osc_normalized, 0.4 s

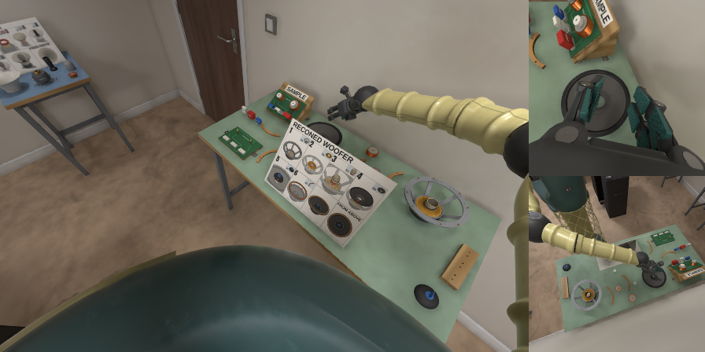R 992 201 172, 48 44 -76, 67 -74 0, 51. Base. Camera 113 40 805, 51 32 -80, 53 -85 0

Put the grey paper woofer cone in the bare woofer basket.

[0.004, 0.168, -0.410, 0.015, -0.024, 0.027, 0.09, -0.002, 0.000, -0.001]
